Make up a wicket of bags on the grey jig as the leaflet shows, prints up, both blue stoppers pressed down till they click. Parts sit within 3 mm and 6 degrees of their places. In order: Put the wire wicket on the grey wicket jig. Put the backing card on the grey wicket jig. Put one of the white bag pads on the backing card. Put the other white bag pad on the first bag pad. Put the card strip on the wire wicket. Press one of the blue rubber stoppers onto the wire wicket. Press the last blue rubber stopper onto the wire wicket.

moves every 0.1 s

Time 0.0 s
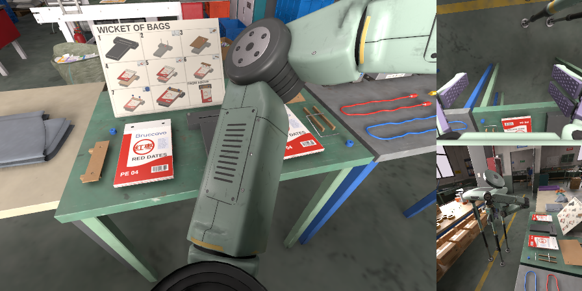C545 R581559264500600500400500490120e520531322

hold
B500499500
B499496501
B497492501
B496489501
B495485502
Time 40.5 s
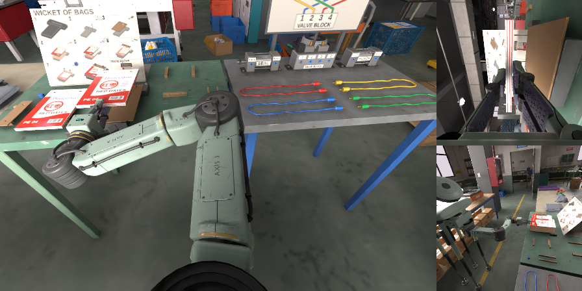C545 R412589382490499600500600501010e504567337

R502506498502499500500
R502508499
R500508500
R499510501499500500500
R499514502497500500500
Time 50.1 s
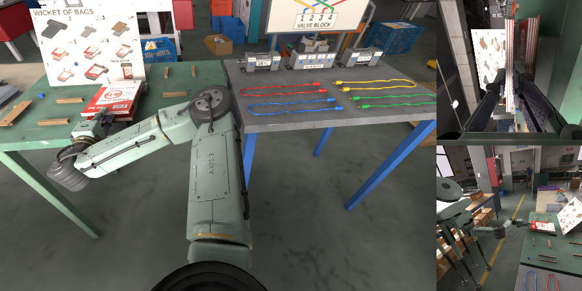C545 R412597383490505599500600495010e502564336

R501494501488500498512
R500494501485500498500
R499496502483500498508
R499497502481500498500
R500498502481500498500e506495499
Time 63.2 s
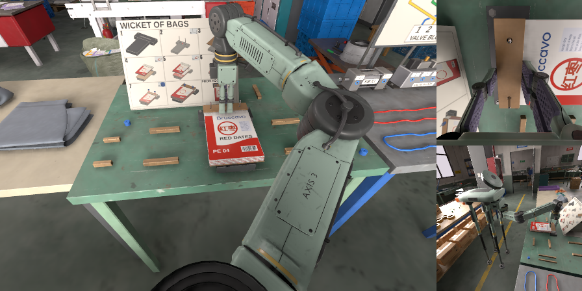C545 R509595394501600500509500400039e552556317

R500500500500500500514
R500500500500500500511
hold
hold
R500496500
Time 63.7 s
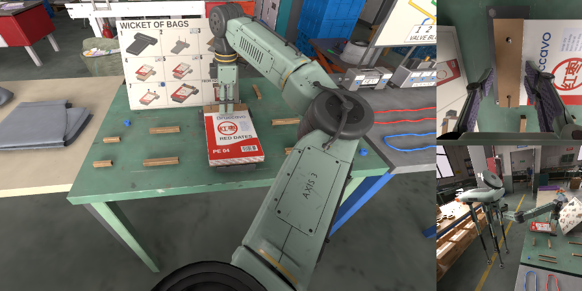C545 R509595394501600500509500400051e552556317

R500485500e496490500
R504475498500500500485e497485497
R517473493e505486491
R531476488e515489484
R544484483e525494477
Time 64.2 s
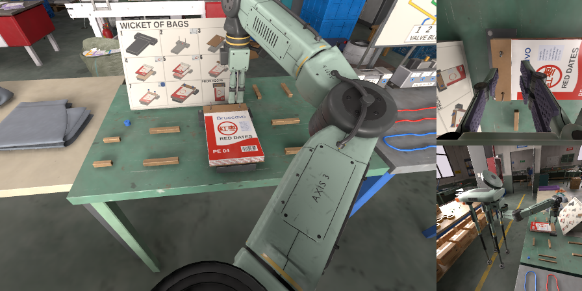C545 R519582390501600500509500400036e554549313

R552492480e530499473
R556498478e531502470
R555501478e528504470
R555503478e525502469
R554505478499499500500e521494466
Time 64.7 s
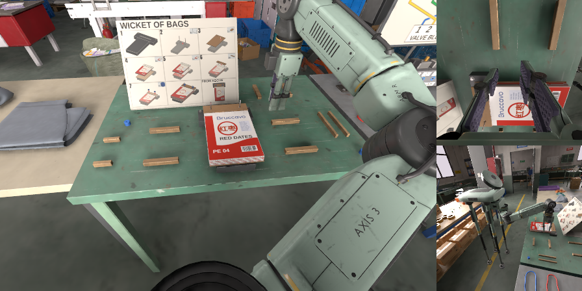C545 R546582378500600500509500400036e570550296

R556507478e520496465
R554507479e518503470
R554509479e516507473
R556509478e514506475
R555509478e512506477
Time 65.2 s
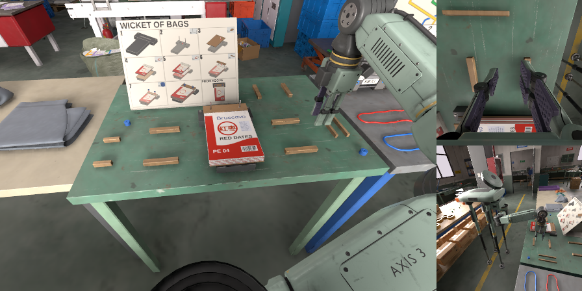C545 R580587365500600500510500401036e580551280

R555509479500500500500e510506479
R554509479
R553509479
R551510480
R543512483e504504490
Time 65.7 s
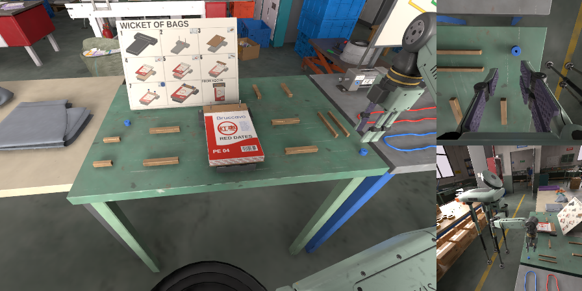C545 R609592353499600500510500401036e584556270

R525516490
R510516496
R502510500
hold
hold
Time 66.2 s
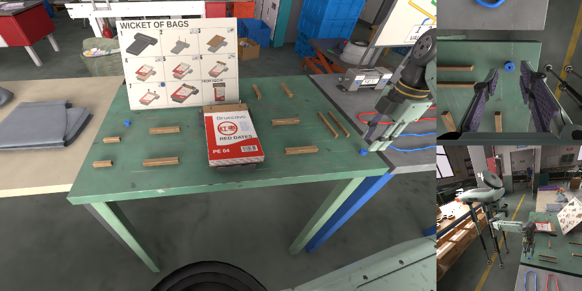C545 R613597351500600500510500401036e585558268

hold
R499512500
R499523500
R500524500
R499518500500500500465
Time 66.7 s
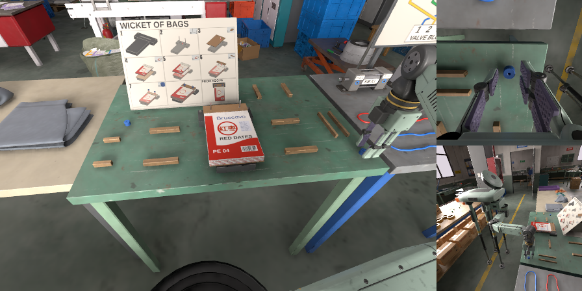C545 R613605351500600500510500401036e587562267

R499509500
R500504500
hold
R500500500
hold
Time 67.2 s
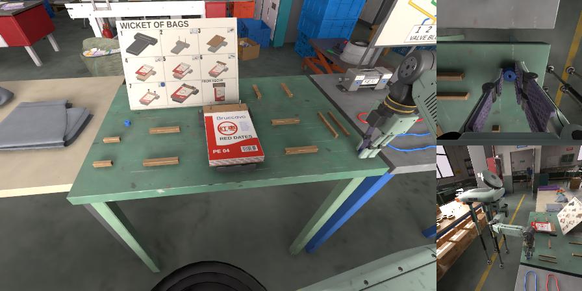C545 R613607351500600500510500401018e587564266

hold
hold
R500498500
R499488501e498491501
R494477503e496485503
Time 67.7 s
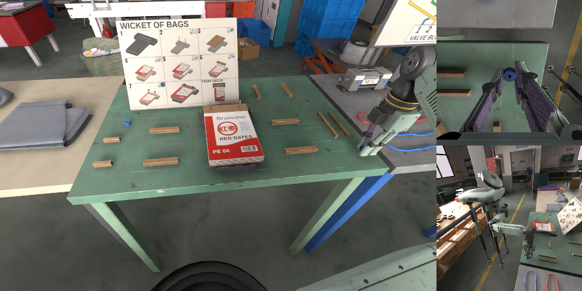C545 R613605351500600500510500401018e587562267

R477476510e495487508
R461480518e494490512
R452484523500500500500e493490516
R449485524e492492520
R448487524e490492522
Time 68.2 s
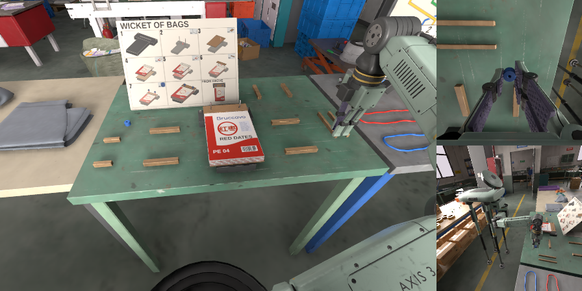C545 R589594362500600500510500400018e583556274

R447487525e488491524
R448486524e486491526
R447486525e484491528
R447487525e481490530
R448486525e479491530
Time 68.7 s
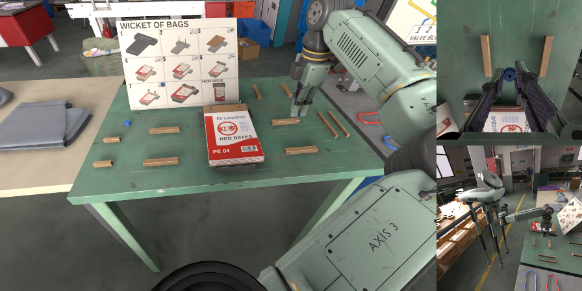C545 R560586377500600500510500400018e575551289

R447486525e476492531
R448487524e474491530
R449488524e471492530
R450487524501501500500e469492529
R454488521e469493527
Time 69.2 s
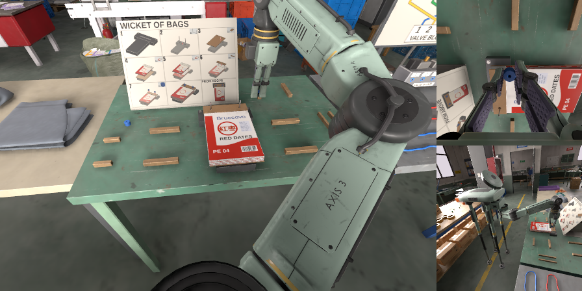C545 R532579390500600500509500400018e559546307

R461492518e473495521
R474501512
R488510506
R497509502500500501500
hold
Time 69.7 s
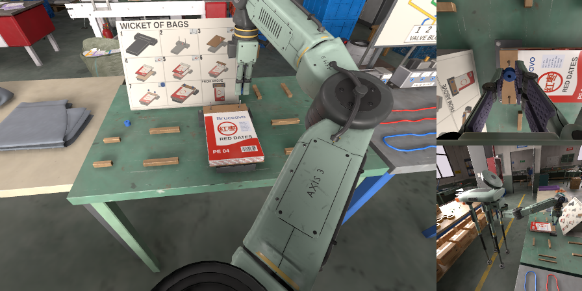C545 R522580395500600500509500400018e552546314

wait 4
R501500499
hold
hold
hold
R500508501
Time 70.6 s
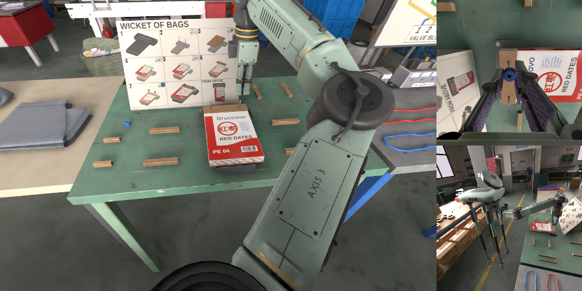C545 R523580395500600500509500400018e552546314

R500514501
R500515501
R500511500
R500507500
hold
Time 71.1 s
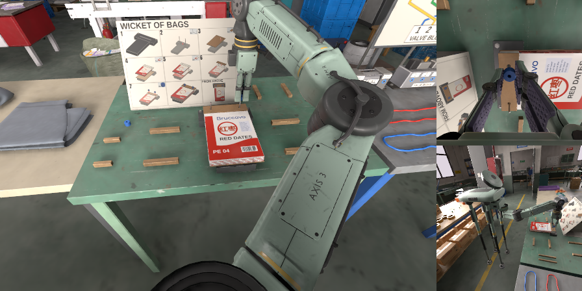C545 R523586395500600500509500400018e554550314

hold
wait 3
R500501500
R500502500
R500504500
R500505500
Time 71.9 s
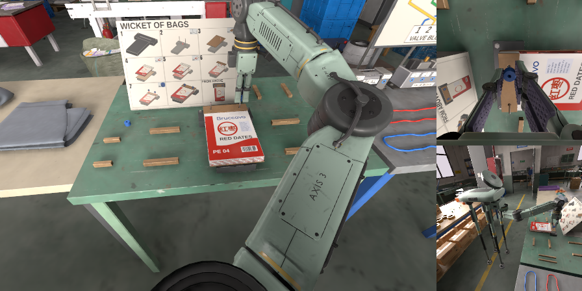C545 R522588395500600500509500400018e554550314

R500505500
R500506500e501499498
R500506500
R500505500
R500505500
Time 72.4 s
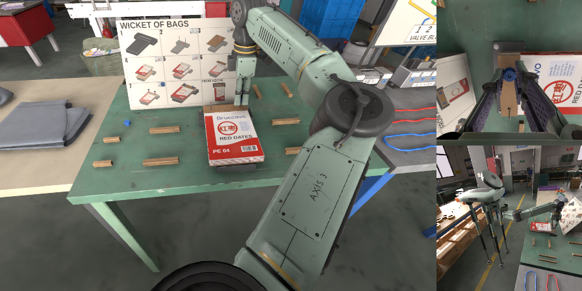C545 R522590395500600500509500400018e555551313

R500506500
R500506500
R500506500
R500505500
R501505500
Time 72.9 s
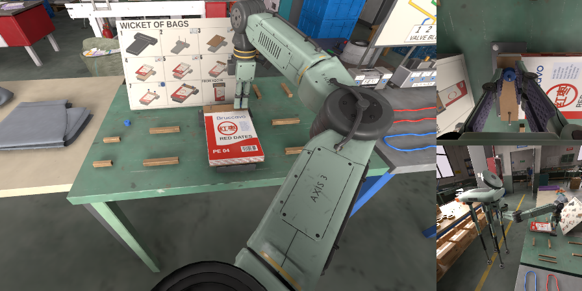C545 R522593395500600500509500400018e556552313

R501506500
R500506500
R500507500
hold
R500501501
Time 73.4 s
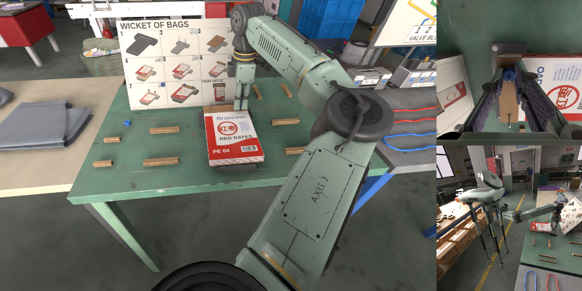C545 R522594395500600500509501400018e556553314

hold
hold
R500501500
hold
hold
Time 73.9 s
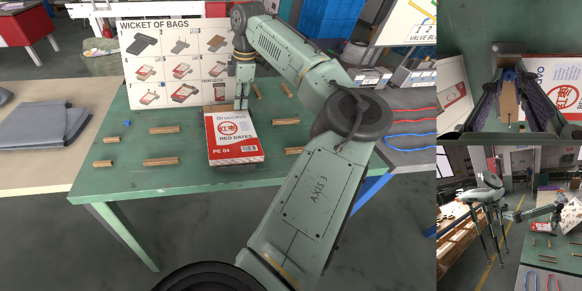C545 R522594395500600500509500400018e556553314

R501501500500500500515
hold
hold
hold
hold
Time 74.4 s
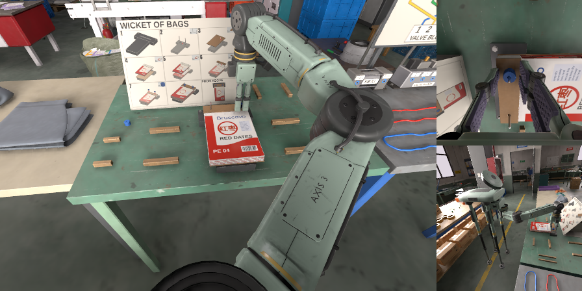C545 R523594395500600500509500400033e556553313

hold
R500496500
R500485500
R495476499500500500503
R481475498
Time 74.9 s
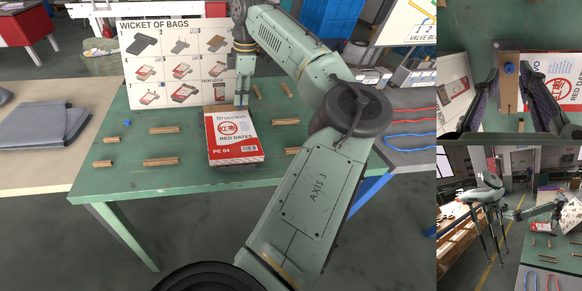C545 R521587395500600500509500400034e554551314

R466479498e482486508
R451488497e479488510
R444496495e477494513
R441499495e474497514
R439500495e471498515
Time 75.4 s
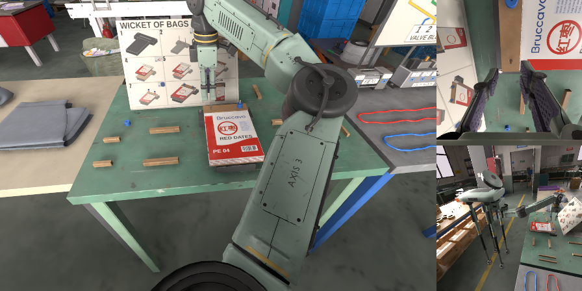C545 R496582393500600500509500400036e543546320

R440501495e469499515
R441503495e468499514
R442505495e466501514
R441507495e463502513
R442509495e461504512
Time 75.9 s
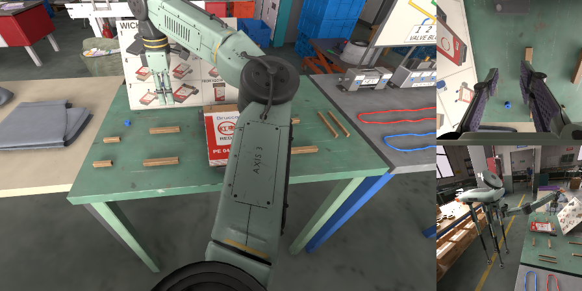C545 R463585391500600500509500400036e524546328

R441510495501500500500e459505511
R442512496e457506509
R443513495e456507507
R446514495e456508505
R455515496e463509503
